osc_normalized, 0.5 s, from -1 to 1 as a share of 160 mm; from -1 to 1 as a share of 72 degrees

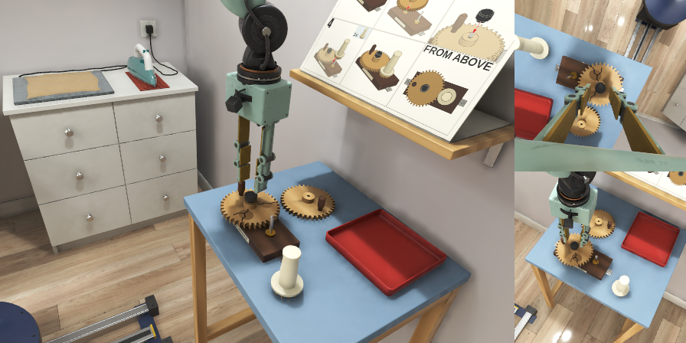R 824 -340 129, 0 0 -100, -21 98 0, 48. Camera 448 -948 594, 46 71 -53, 86 -50 6

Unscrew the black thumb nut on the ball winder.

[0.000, 0.000, 0.000, 0.000, 0.000, 0.000, 0.48]
